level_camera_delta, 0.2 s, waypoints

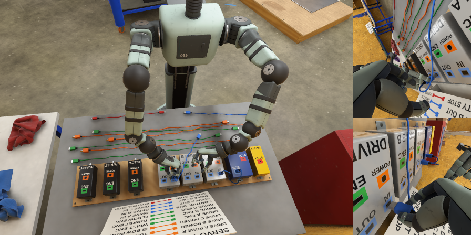R 23 847 175, 10 73 -68, 99 -1 14, 6, tips 13 26 104, 13 52 105, 6 38 53, -8 36 47. L 124 788 202, -41 57 -71, 81 -14 -57, 21, tips 12 -16 104, 13 -62 105, 6 -37 62, -8 -34 55. Base. Camera 1778, 4 87 49, 100 -4 0

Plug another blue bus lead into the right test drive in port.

R500506500500500500494t501512496i502487496m500500500r500500500 L500500500500500500499t500501500i500500500m500500500r500500499 B500500500
